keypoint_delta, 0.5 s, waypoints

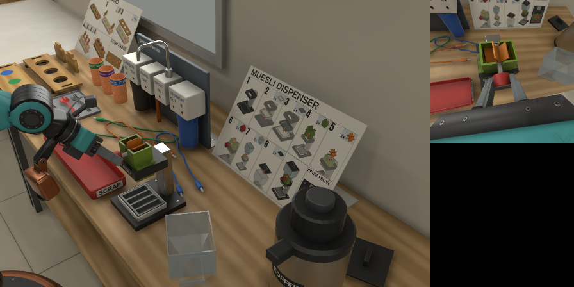R -249 641 855, 62 75 22, 59 -26 -77, 32. Base. Camera 835, 0 57 82, 100 0 0

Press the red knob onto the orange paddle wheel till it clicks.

R511500508505496493494501508 B500500500
